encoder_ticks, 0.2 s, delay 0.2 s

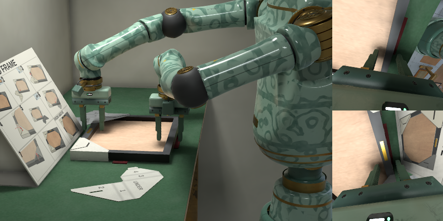R joints 93 7 -116 40 133 -83 152, 625 -140 30, 0 1 -100, 99 -15 -1, 44. L joints 77 11 -89 99 104 -109 24, 395 -15 36, 0 -1 -100, -99 15 0, 50. Torso joints 335. Base. Camera 457 1483 570, -3 -96 -29, -100 4 0
3103,2130,729,2498,3559,1104,3781,44,2919,2173,1031,3175,3235,810,2325,50,335,0,0,2048

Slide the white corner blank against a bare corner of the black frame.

3135,2149,735,2543,3565,1082,3799,44,2957,2199,1072,3212,3314,750,2204,90,334,0,0,2048
